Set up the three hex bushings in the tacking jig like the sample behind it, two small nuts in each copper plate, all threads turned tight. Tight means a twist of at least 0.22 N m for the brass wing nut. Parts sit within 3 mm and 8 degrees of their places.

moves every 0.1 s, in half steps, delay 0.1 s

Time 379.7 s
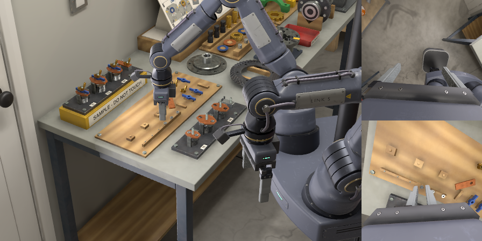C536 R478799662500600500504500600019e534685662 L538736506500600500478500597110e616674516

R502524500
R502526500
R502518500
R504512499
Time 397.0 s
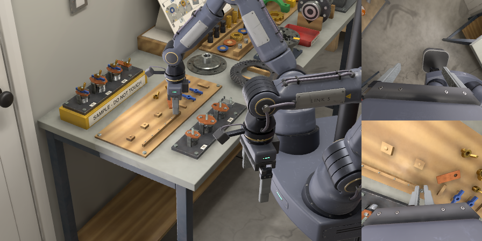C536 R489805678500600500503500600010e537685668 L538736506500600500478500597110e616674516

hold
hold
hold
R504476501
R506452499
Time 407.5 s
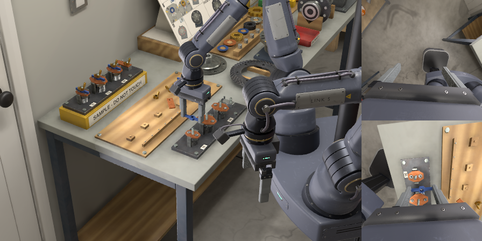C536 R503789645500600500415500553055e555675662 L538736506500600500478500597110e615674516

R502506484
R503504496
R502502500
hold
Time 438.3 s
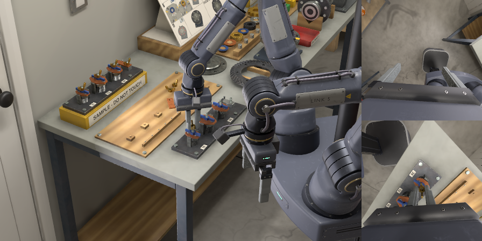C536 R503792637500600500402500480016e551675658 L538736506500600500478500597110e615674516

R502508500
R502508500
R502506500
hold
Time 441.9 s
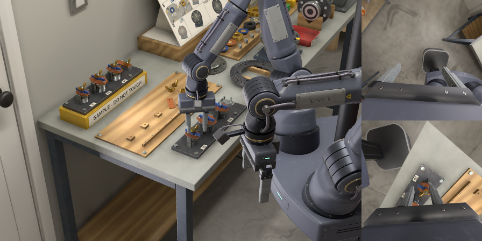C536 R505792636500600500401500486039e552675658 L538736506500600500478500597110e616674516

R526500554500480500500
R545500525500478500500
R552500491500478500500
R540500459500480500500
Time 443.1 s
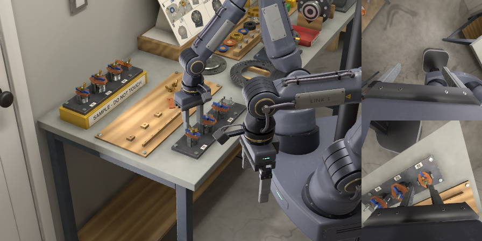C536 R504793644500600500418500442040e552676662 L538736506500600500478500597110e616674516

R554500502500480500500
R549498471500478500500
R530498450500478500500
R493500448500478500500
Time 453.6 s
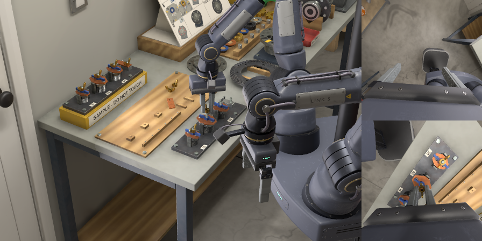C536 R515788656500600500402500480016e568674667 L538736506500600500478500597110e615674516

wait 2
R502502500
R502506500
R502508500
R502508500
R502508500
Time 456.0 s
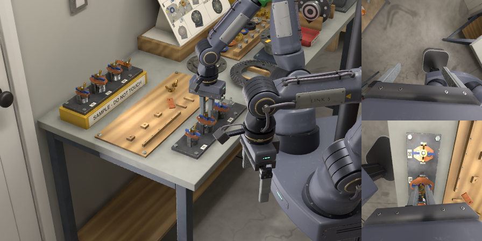C536 R515792656500600500413500549016e564674666 L538736506500600500478500597110e615674516

hold
hold
hold
R506498503
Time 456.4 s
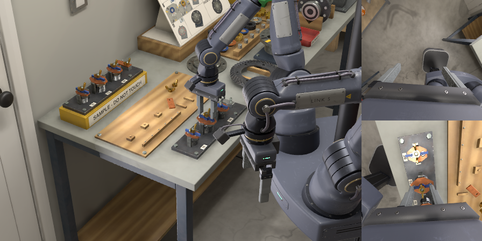C536 R515793656500600500419500558040e564674666 L538736506500600500478500597110e615674516

R531492513500492500500
R554486518500482500500
R557488500500480500500
R543494472500478500500
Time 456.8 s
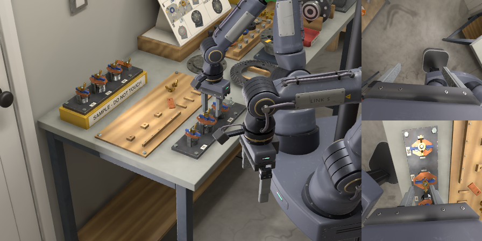C536 R521791658500600500415500553040e571673668 L538736506500600500478500597110e615674516

R513498449500478500500
R482500443500478500500
R459500466500480498500
R450500497498480500500
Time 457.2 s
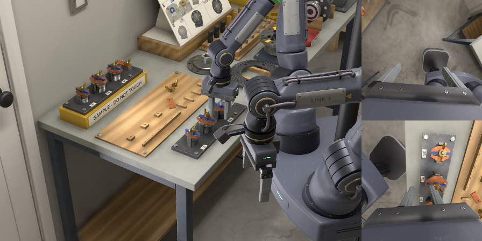C536 R524791649500600501408500538040e572673668 L538736506500600500478500597110e615674516

R463500535498478502500
R485500562500478502500
R515500565500480500500
R539500552500480500500
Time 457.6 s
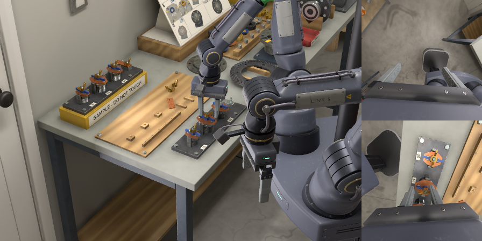C536 R516791654500600500403500523040e567674667 L538736506500600500478500597110e616674516

R550498517500480500500
R548498479502480500500
R529500452502478500500
R501500439500478500500
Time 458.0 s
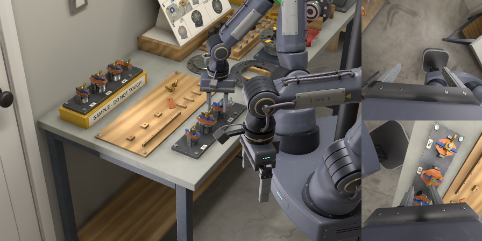C536 R525791659500600500400500508040e576674669 L538736506500600500478500597110e615674516

R470500455498478498500
R452500485500478500500
R454500526500480500500
R470500556498480502500
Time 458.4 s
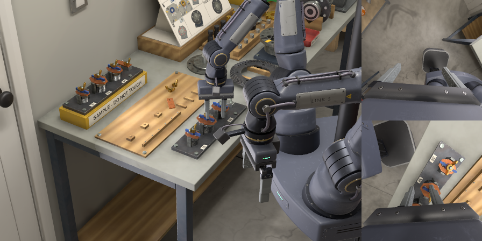C536 R520791651501600501400501492039e569673667 L538736506500600500478500597110e616674516

R496500568500478502500
R524498558500478502500
R545498525500480500500
R552500491502480500500
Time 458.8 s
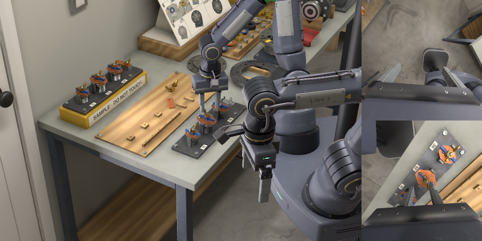C536 R518791662500600499403500476040e570674668 L538736506500600500478500597110e616674516

R540500459502478498500
R519500442500478498500
R483500451500480500500
R457500476500480500500
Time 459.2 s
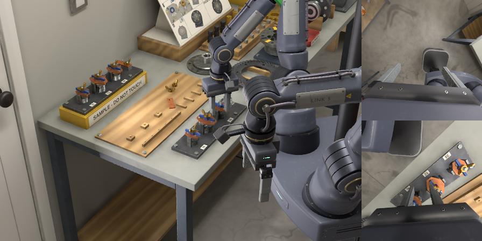C536 R525791656500600500408500461040e575674669 L538736506500600500478500597110e615674516

R447500515498478500500
R453500548498478500500
R479500564500480502500
R509500560500480502500
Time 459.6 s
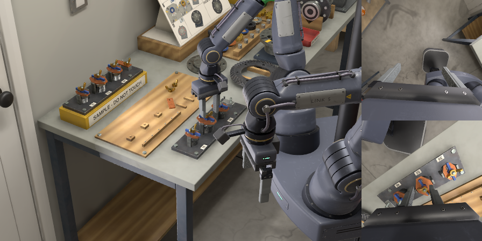C536 R516791657501600500415501447040e566674667 L538736506500600500478500597110e616674516

R538498532500480502500
R555498500500478500500
R549500469500478500500
R530500450500478498500
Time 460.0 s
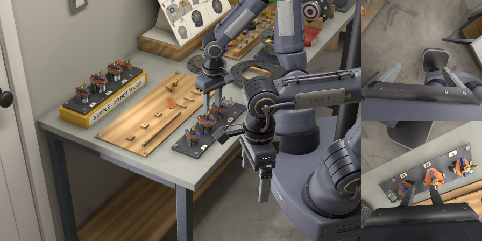C536 R520791665500600500423499436040e573674669 L538736506500600500478500597110e616674516

R495500451500478498500
R462500466500480500500
R443500500500480500500
R440500526500480500480
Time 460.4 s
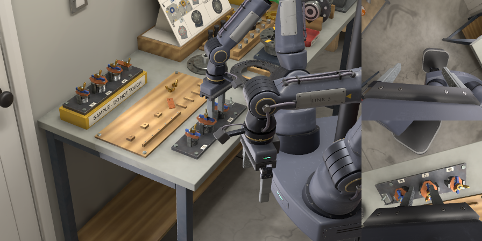C536 R521792656500600500436500423039e570674668 L538736506500600500478500597110e615674516

R470500514500488502500
R502500488
R515500482
R511500494
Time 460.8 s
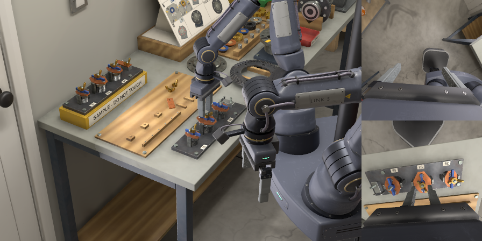C536 R514792657500600500444500417023e565674667 L538736506500600500478500597110e616674516

hold
hold
hold
hold
R502500500500540500500
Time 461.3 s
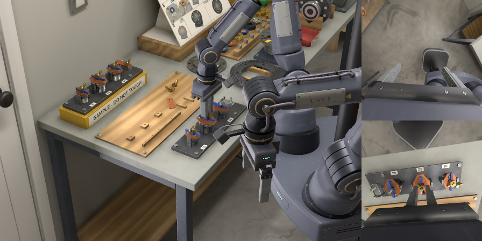C536 R515792656500600500443500418019e565674667 L538736506500600500478500597110e615674516

R502502500500580500500
R502502500500594500500
R502502500500596500497
R502502500500598500509
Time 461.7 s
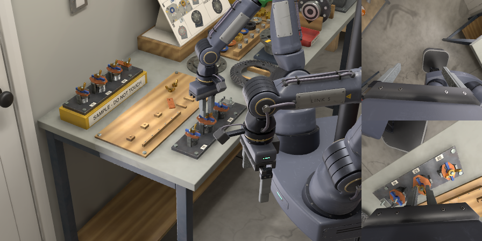C536 R515792656500600500413500451020e565674667 L538736506500600500478500597110e615674516

R502502500500594500500
R502500500500594500500
R502500500500598500500
R502500500500598500500
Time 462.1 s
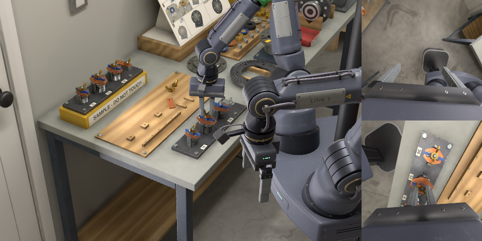C536 R515792656500600500402500521019e564674666 L538736506500600500478500597110e615674516

R502500500500596500500
R502500500500580500490
R502500500500568500509
R502500500500554500500
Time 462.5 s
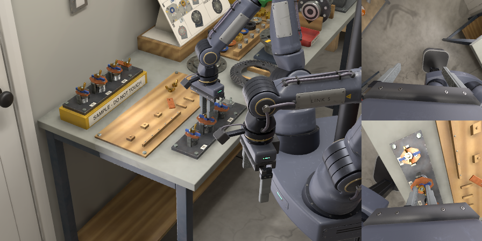C536 R515792656500600500437500578020e564674666 L538736506500600500478500597110e615674516

R502500500500544500500
R502500500500530500500
R502500500500518500500
R502500500500512500500
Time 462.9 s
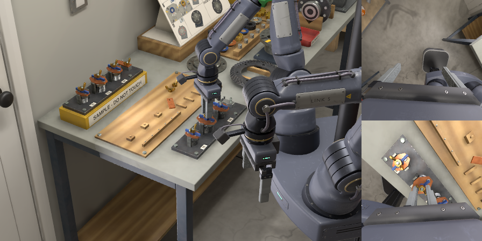C536 R515792656500600500463500593021e564674665 L538736506500600500478500597110e615674516

R502500500500512500500
R502500500500514500500
R502500500500514500500
hold
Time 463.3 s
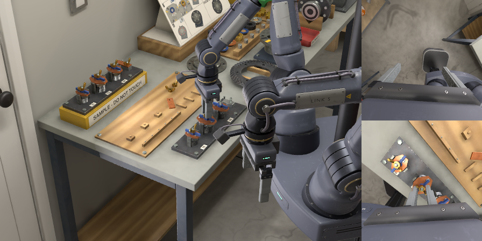C536 R515793656500600500469500595021e564674665 L538736506500600500478500597110e615674516

hold
R502498500500474500510
R502494500500448500507
R502476502500460500500
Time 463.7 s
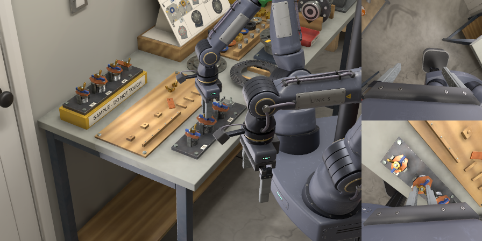C536 R515792656500600500464500593019e564674665 L538736506500600500478500597110e615674516

R499458508500484500500
R490460529500492500500
R480472554500490500496
R470486581498484500500
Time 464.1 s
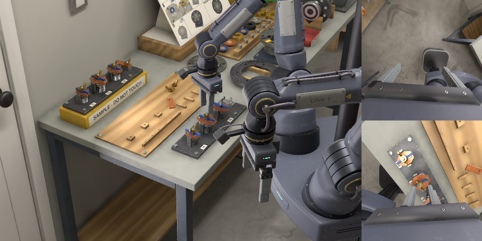C536 R514786658500600500446500584031e570673668 L538736506500600500478500597110e615674516

R463498600500478500500
R460506607500476500500
R457506611500476500500e435510490
R457506611502476500500
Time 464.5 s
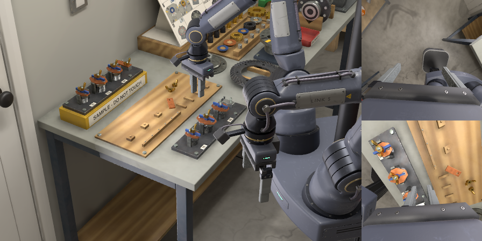C536 R506785678500600499434501575027e563674667 L538736506500600500478500597110e616674516

R458504607502476502500
R460504609500476502500
R460506607500476500500
R460512609502476500500
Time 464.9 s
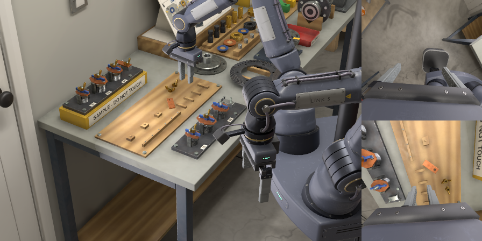C536 R497786702500600499422501563027e548679668 L538736506500600500478500597110e616674516

R463522604502476502500
R470542582502482502500
R480556554502488502500
R490550527502492502500
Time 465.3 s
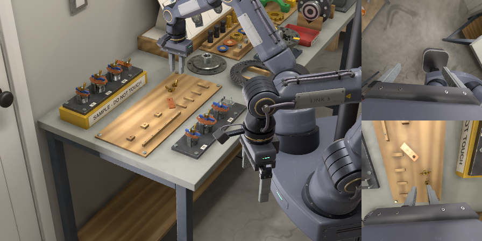C536 R489792724501600499413501549027e535691677 L538736506500600500478500597110e616674516

R499534508
R502518500500500500500
R502508498
hold
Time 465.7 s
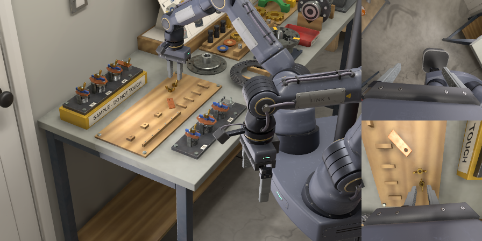C536 R487800727500600499411500546027e531697681 L538736506500600500478500597110e616674516

hold
hold
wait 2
R500512498
R500526498
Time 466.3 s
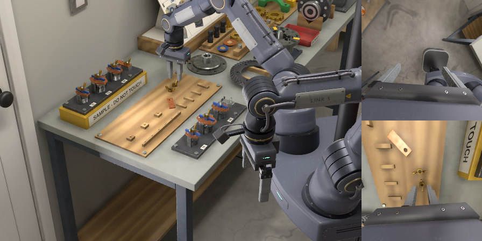C536 R487801727500600499411501546027e531697681 L538736506500600500478500597110e616674516

R500530498
R502526498
R504514501502500502500
R502506500
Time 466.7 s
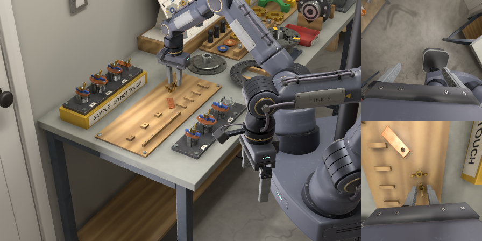C536 R487807727500600499411501546027e529700682 L538736506500600500478500597110e616674516

hold
R502500498
R502498498500500500473
R502498500
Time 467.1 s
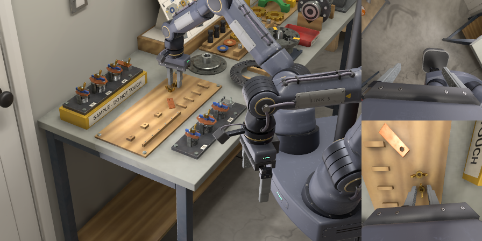C536 R487808727500600500411500546027e529700682 L538736506500600500478500597110e616674516

R502498500
hold
hold
hold
hold
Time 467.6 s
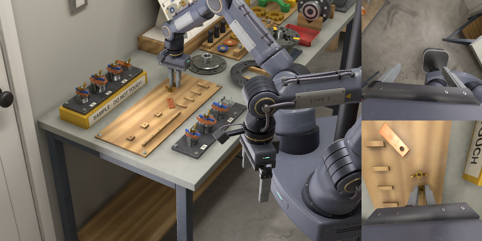C536 R487808727500600500411500546016e528700682 L538736506500600500478500597110e616674516

hold
R502476498
R505450497500498500500
R512422488500494500500e528458476
R522408473500490500500
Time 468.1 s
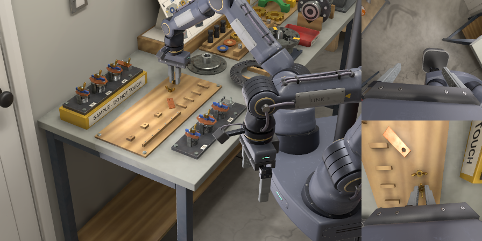C536 R487803727500600500411500546016e530697681 L538736506500600500478500597110e616674516

R540420447500482500500
R559444428500474498500
R567472415500468498500
R570492409498466500500
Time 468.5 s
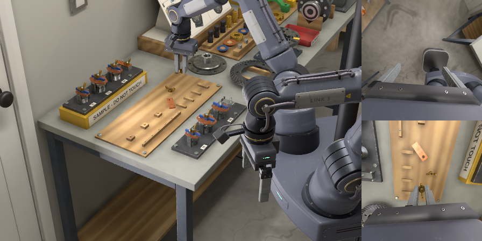C536 R493788719499600500407499536016e544684674 L538736506500600500478500597110e616674516

R572500407498466500500
R574500408500464500500
R574500408500464500500
R572500409498466500500
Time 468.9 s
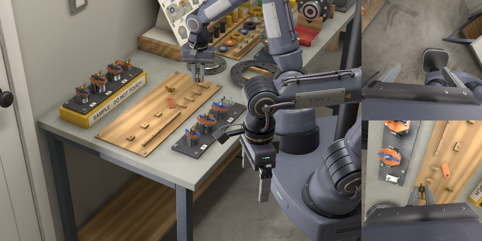C536 R510786697499600500400499508016e562675669 L538736506500600500478500597110e615674516

R567502417498470498500
R557504429500474498500
R539508451500482500500
R522510473498490500500
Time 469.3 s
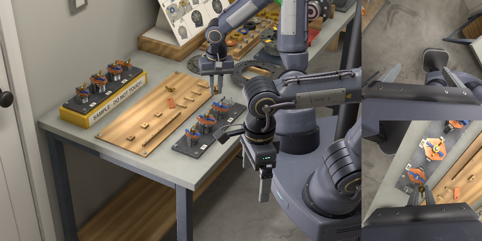C536 R524787679500600500401500485016e579673668 L538736506500600500478500597110e615674516

R510510487
R503506496500498500500
R502504498
hold
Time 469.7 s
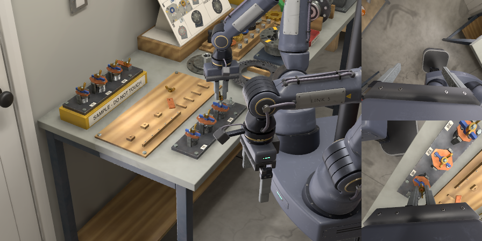C536 R527789675500600500402500480016e580673668 L538736506500600500478500597110e615674516

hold
R502498502
hold
hold
